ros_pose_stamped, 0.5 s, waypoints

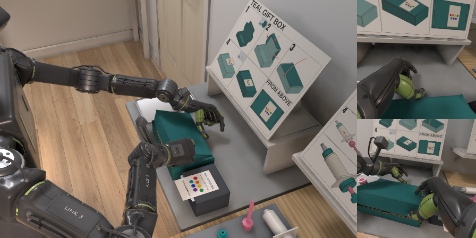R 505 -85 104, 22 52 -82, 98 -14 17, 37, tips 13 6 124, 17 72 125, 6 44 68, -10 41 61, -21 40 55. L 660 -5 54, 12 -66 -74, -99 -17 -1, 33, tips 16 -15 124, 15 -81 125, 6 -44 75, -10 -40 67, -22 -39 60. Base. Camera 227 -794 951, 26 68 -68, 93 -36 -1
right_pose: {position: {x: 0.5045, y: -0.0845, z: 0.1036}, orientation: {x: -0.705, y: -0.644, z: -0.270, w: 0.125}}
right_gripper: {position: 0.0365}
right_thumb: {thumb_x: 0.0132, thumb_y: 0.0063, thumb_z: 0.1244}
right_index: {index_x: 0.0165, index_y: 0.0720, index_z: 0.1249}
right_middle: {middle_x: 0.0059, middle_y: 0.0438, middle_z: 0.0682}
right_ring: {ring_x: -0.0097, ring_y: 0.0412, ring_z: 0.0611}
right_little: {little_x: -0.0211, little_y: 0.0403, little_z: 0.0550}
left_pose: {position: {x: 0.6598, y: -0.0053, z: 0.0538}, orientation: {x: 0.714, y: -0.601, z: 0.277, w: 0.229}}
left_gripper: {position: 0.0326}
left_thumb: {thumb_x: 0.0157, thumb_y: -0.0150, thumb_z: 0.1242}
left_index: {index_x: 0.0153, index_y: -0.0815, index_z: 0.1249}
left_middle: {middle_x: 0.0061, middle_y: -0.0437, middle_z: 0.0748}
left_ring: {ring_x: -0.0098, ring_y: -0.0401, ring_z: 0.0666}
left_little: {little_x: -0.0216, little_y: -0.0391, little_z: 0.0602}
base: {forward: 0.0000, left: 0.0000, turn_left: 0.000}

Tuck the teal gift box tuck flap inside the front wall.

right_pose: {position: {x: 0.5131, y: -0.0830, z: 0.0955}, orientation: {x: -0.723, y: -0.627, z: -0.265, w: 0.117}}
right_gripper: {position: 0.0399}
right_thumb: {thumb_x: 0.0132, thumb_y: 0.0044, thumb_z: 0.1243}
right_index: {index_x: 0.0160, index_y: 0.0751, index_z: 0.1249}
right_middle: {middle_x: 0.0059, middle_y: 0.0438, middle_z: 0.0686}
right_ring: {ring_x: -0.0097, ring_y: 0.0414, ring_z: 0.0611}
right_little: {little_x: -0.0214, little_y: 0.0402, little_z: 0.0554}
left_pose: {position: {x: 0.6593, y: -0.0059, z: 0.0519}, orientation: {x: 0.714, y: -0.602, z: 0.276, w: 0.229}}
left_gripper: {position: 0.0389}
left_thumb: {thumb_x: 0.0137, thumb_y: -0.0086, thumb_z: 0.1242}
left_index: {index_x: 0.0154, index_y: -0.0813, index_z: 0.1248}
left_middle: {middle_x: 0.0061, middle_y: -0.0440, middle_z: 0.0744}
left_ring: {ring_x: -0.0098, ring_y: -0.0401, ring_z: 0.0667}
left_little: {little_x: -0.0213, little_y: -0.0391, little_z: 0.0598}
base: {forward: 0.0001, left: 0.0000, turn_left: 0.000}
